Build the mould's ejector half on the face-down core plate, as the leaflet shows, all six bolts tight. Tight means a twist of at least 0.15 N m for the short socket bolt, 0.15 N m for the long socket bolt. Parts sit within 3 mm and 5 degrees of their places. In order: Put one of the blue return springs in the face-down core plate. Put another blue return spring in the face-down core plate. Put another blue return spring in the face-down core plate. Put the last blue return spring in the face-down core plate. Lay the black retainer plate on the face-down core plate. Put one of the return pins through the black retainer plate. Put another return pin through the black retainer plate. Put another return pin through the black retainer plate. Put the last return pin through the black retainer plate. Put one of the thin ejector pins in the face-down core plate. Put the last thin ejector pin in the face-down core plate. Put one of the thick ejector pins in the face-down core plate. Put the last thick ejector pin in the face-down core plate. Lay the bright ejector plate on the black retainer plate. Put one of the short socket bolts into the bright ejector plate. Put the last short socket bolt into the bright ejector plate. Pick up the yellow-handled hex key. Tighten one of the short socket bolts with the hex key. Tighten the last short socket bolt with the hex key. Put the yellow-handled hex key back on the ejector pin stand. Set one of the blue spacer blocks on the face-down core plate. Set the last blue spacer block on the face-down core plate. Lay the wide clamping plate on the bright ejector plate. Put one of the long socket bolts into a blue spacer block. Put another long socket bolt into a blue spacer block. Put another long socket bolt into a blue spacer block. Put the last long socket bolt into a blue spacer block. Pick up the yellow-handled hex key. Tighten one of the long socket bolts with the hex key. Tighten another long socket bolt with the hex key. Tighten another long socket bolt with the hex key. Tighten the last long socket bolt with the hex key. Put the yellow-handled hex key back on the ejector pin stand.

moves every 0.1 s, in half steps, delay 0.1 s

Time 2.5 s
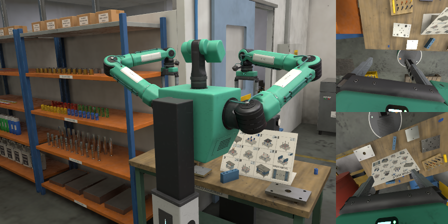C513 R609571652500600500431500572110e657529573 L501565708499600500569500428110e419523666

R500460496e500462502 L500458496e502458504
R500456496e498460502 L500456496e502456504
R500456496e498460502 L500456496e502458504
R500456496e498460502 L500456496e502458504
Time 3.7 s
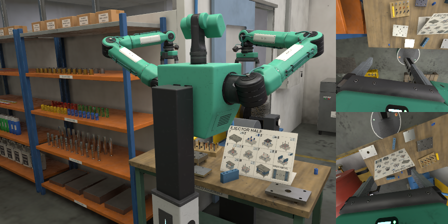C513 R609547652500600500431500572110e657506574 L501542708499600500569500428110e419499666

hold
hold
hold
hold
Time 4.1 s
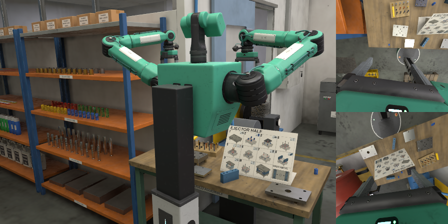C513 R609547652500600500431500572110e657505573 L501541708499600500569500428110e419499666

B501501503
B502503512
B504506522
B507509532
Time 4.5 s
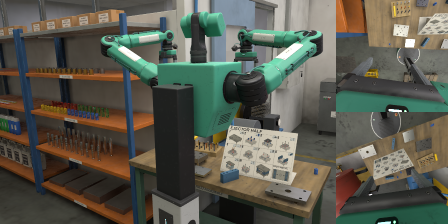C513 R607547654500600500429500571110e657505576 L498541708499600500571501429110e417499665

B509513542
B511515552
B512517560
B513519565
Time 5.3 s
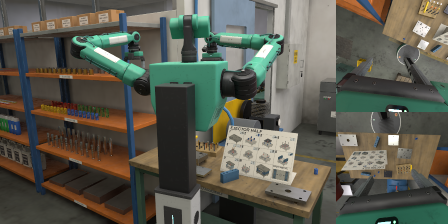C513 R558547698500600500408500539110e634505646 L437541706499600499592500461110e379499635

B515523579
B514522576
B514522573
B514521570
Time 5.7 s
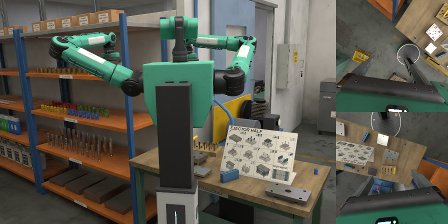C513 R527547713500600500402500519110e616505673 L407541696500600499598500481110e366499617

B513518563
B511516556
B509514547
B508511538
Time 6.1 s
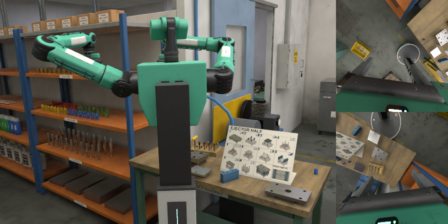C513 R497547720500600500400500501110e590505698 L382542682500600499600500499110e356499595

B506508528
B503505518
hold
hold
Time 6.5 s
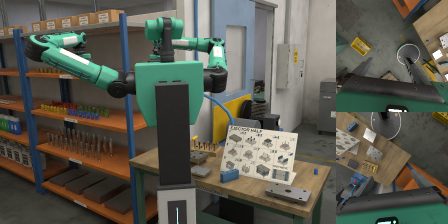C513 R484547721500600500400500493110e577505708 L372541674500600499600500507110e352499584

hold
hold
hold
hold
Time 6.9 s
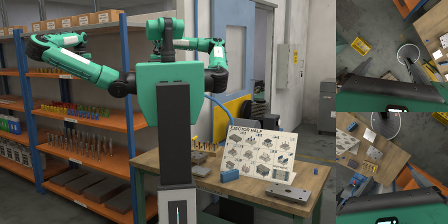C513 R485547721500600500400500493110e576505708 L373541674500600499600501507110e352499584

hold
hold
hold
hold
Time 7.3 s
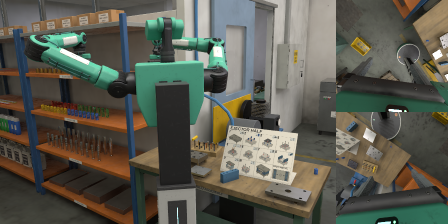C513 R485547721500600500400500493110e576505708 L373541674500600499600500507110e352499584

R524506495500504500460 L500498486
R547516492498510498460 L495498470
R575524489498514498460 L493498457
R593528485498518498460 L492496451
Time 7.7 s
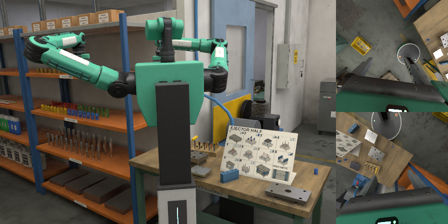C513 R493550720501600499400501500070e585507707 L371542669500600499600500507110e353501579

R603534486498520498463e590520479 L495496456
R605536486496520496500e590520474 L496498468
R603536488496520496500e587524470 L498498484
R603536488498522496500
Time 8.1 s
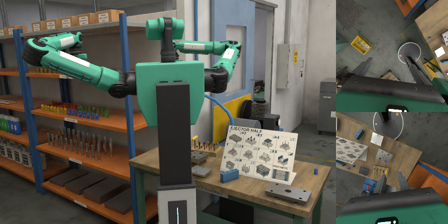C513 R513557718502600497401503513033e600511703 L370541662500600499600500507110e354503573

R601534488498520496500
R603536486496520496500
R603536484498522496500e581530448
R605536484497522494500e580528442
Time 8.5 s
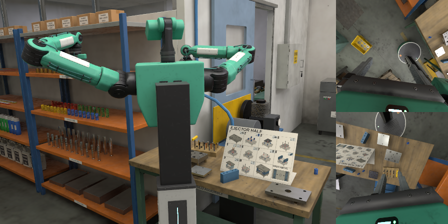C513 R535565715504600494404505528033e620518694 L370541663500600499600500507110e354504573

R603534484497520494500e574530441
R601536484498520496500e567534438
R601540486498522496500e567538432
R599540485497522494500e560536431
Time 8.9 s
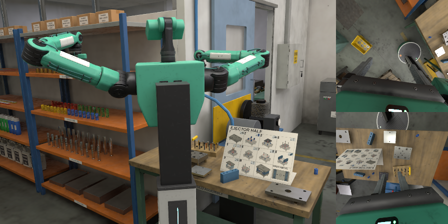C513 R557574712505599491410509543033e637525680 L370541663500600499600500507110e354503572

R601540482497524494500e556538427
R599540483497524494500e548536428
R597542483497524494500e544536426
R596542481499524494500e538536425
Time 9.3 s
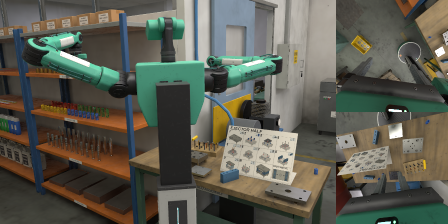C513 R579583709507599488420513559033e650533664 L370541663500600499600500507110e354503573

R596540481499524492500e534534426
R598542481499524492500e527526424
R599544483499524492500e524526427
R595542483499524492500
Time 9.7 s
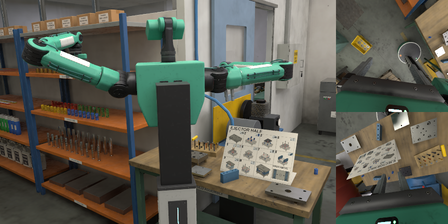C513 R603594705510598485435518574033e659542642 L370541663500600499600500507110e354504573

R594544479499526492500
R594546479499526492500
R594548477499526492500
R594548477499528492500
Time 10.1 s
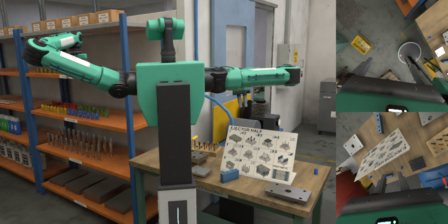C513 R622603701512598482449522583033e661546632 L370541663500600499600500507110e354504573

R592548475499528490500
R590552476501528490500
R588552476501528490500
R590552474501530488500
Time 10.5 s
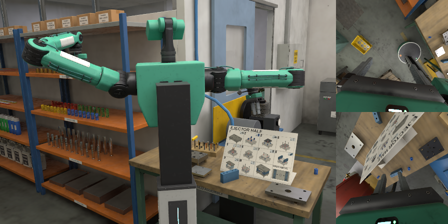C513 R642615695514597478470525592033e662549621 L370541663500600499600500507110e354504573

R587552472501530488500
R587554472501530488500e498506480
R587558470501530488500e498508486
R581558468501532488500
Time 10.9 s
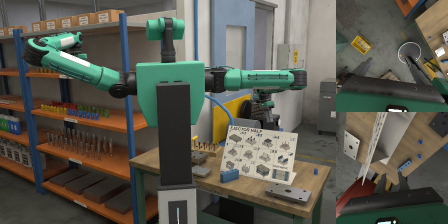C513 R661627689517595474494527596033e662549615 L370541663500600499600500507110e354504573

R581560466500534486500
R579560467502532486500
R576562465502532484500
R570562464502534484500
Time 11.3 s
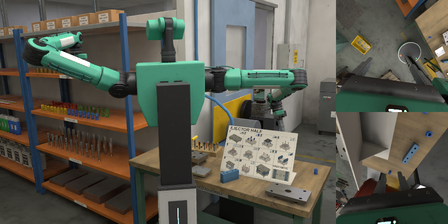C513 R679641682519593470521526594033e662549615 L370541663500600499600501507110e354503573

R568562464504534483500 L498500496
R564562462504534483500
R556562461502532484500
R554564460502532484500
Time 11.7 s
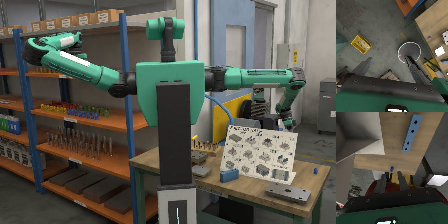C513 R694655674523591466547520586033e662549620 L370541663500600499600501507110e354504573

R550562460504532483500
R546562458504534481500
R542562459504532481500e491522547
R540562459504530481500e489534546
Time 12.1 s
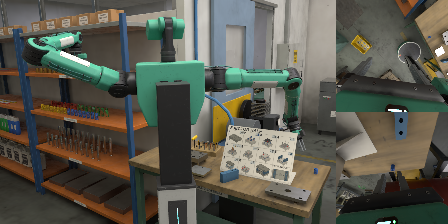C513 R705669665525589462569511571033e661551630 L370541663500600499600501507110e354504573

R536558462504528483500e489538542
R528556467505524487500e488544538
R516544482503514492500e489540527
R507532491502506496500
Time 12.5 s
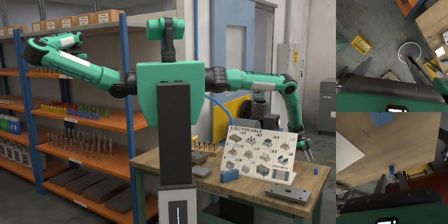C513 R712682658527587459582501557033e658559640 L370541663499600499600501507110e354504573

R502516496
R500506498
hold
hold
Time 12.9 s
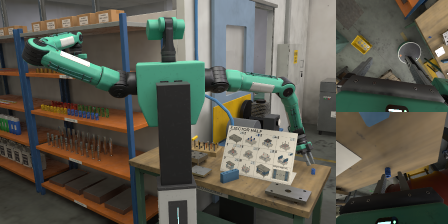C513 R713686658527587459583500556033e657563643 L370541663500600499600501507110e354503573

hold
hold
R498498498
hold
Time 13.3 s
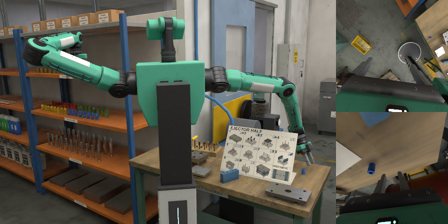C513 R713686658528587459583500556033e657563643 L370541663499600499600501507110e354503573

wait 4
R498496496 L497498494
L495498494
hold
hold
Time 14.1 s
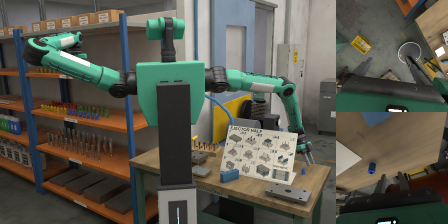C513 R713686658528587459583500556033e657563642 L370541662499600499600501507110e354504572

hold
R494492517504500502500
R486484536511500507500
R478476557518500512500
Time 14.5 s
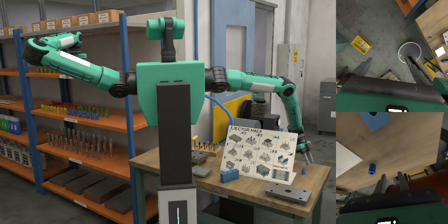C513 R712685660527588461583500556033e657563642 L370541662499600499600501507110e354504573

R473470576522500514500
R470466588524500515500
R466464592524500517500
R466462592526500517500
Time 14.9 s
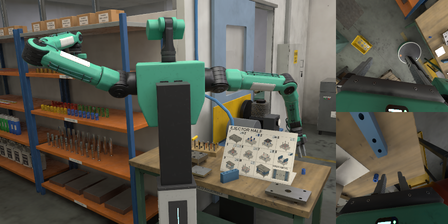C513 R706679677517596476583500556033e658559640 L370541662499600499600501507110e354504573

R468464590526500517500
R473466580524500515500
R476470567520500514500
R480476553515500510500
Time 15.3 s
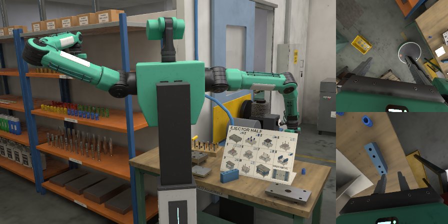C513 R700672696505600493583500556033e659557640 L370541662499600499600501507110e354504573

R484484538511500507500
R492490519506500503500
hold
hold
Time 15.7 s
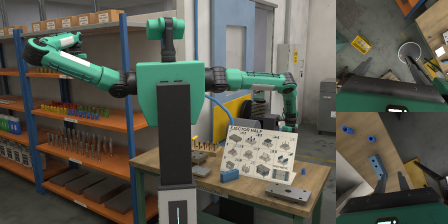C513 R697669704500600500583500556033e658557641 L370541662500600499600501507110e354504572

hold
B498497495
B491488481
B481477463
B475469452
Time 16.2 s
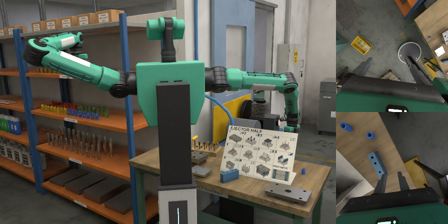C513 R701668698501600500584500554033e662557636 L372542665500600499600500504110e356504575

B475468450
B480475460
B488485477
hold
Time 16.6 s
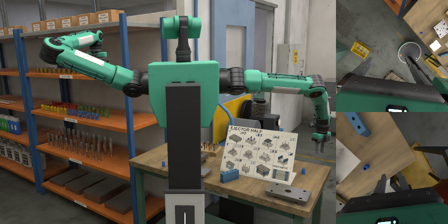C513 R731670655499600500591500541033e680557600 L402539669498600500599502490110e368504586

hold
hold
L507496495
hold
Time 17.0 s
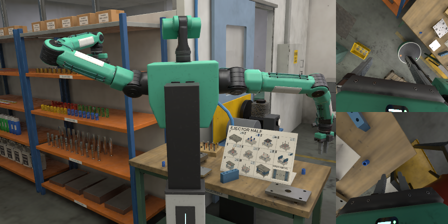C513 R728668656501600500591499541033e680557600 L397542673500600499599500489110e368504586

hold
hold
hold
R492494503500500500500
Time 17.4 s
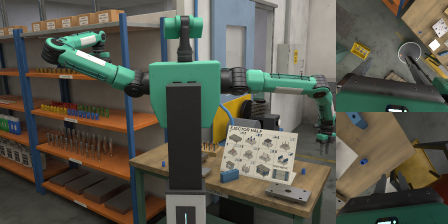C513 R730669655500600500591500540033e680557600 L400540671499600499599501489110e368504586

R496496500
R492502497496504500500
R476510499490512499500
R458516505486520500500
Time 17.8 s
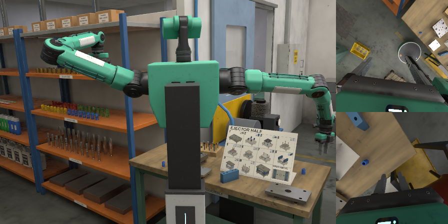C513 R728669655500600499592501539033e680557601 L399541672499600499599500490110e368504586

R445520508480526500500
R437522509478528499500
R438520507477528497500
R438520507477530497500
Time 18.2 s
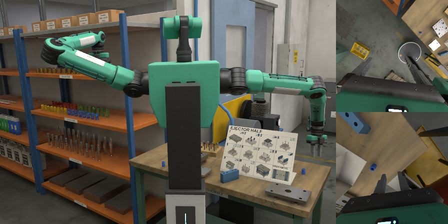C513 R718674657499599485598504522033e679559606 L399541672499600499599501489110e368504586

R438520507475530497500
R438524507477528495500
R442526507479524494500
R456528505483518496500
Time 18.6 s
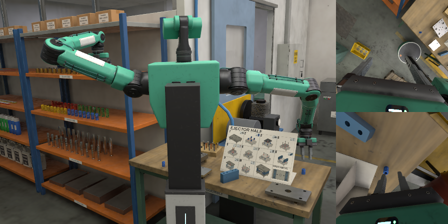C513 R704679659497595469600503499033e677563615 L399541672499600499599501489110e368504586

R478526503492510497500
R490522499496504498500
R496512498498502500500
hold
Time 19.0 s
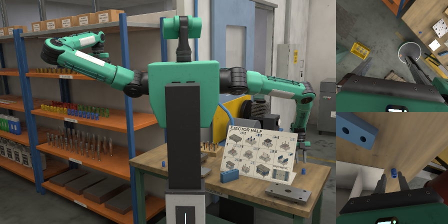C513 R698685660496592461599500490033e675568621 L399541672499600499599501489110e368504586

R500498498
hold
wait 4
R500498496
R502498496
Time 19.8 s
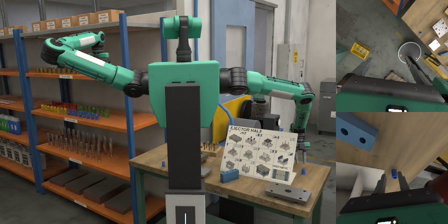C513 R698686660496592461599500489033e674569622 L399541672499600499599501489110e368504586

hold
hold
R498498496
R498500486
R501500476
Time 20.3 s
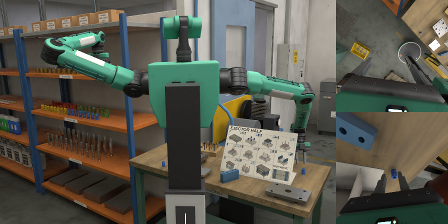C513 R698686660496592461599500489033e674569621 L399541672499600499599501489110e368504586

R503500470
R500500468
R500502468e505486487
R501506472e503492492
